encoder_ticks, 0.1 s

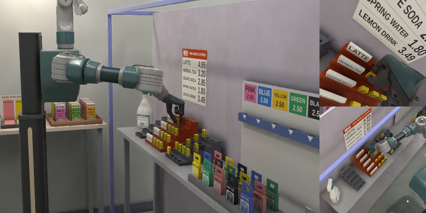R joints 84 21 -98 108 36 -76 86, 547 80 121, 14 2 -99, 97 17 14, 0, tips 15 36 124, 16 56 125, 6 45 62, -10 43 56, -22 41 51. Torso joints 619. Base. Camera 218 -1996 519, 12 98 -16, 99 -12 0
3003,2291,938,3272,2455,1185,3029,0,15,36,124,16,56,125,6,45,62,-10,43,56,-22,41,51,619,0,0,2048

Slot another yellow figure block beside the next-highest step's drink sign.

3003,2293,938,3274,2456,1185,3029,0,15,35,124,16,57,125,6,45,63,-11,44,55,-21,41,52,619,0,0,2048
